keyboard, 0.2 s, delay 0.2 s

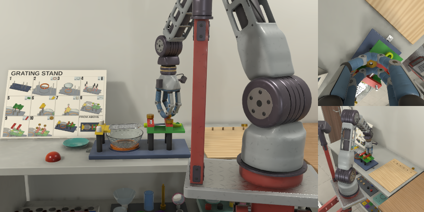R 34 310 1228, 0 100 0, 67 0 -75, 0, tips 19 -4 145, 18 3 145, -18 5 145, -18 -2 144. Base. Camera 1281, 0 22 97, 100 0 0

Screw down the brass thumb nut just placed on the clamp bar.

> w1 q23 z18 thumb 0 -6 1 index 0 7 1 middle 0 6 1 ring 0 -7 2
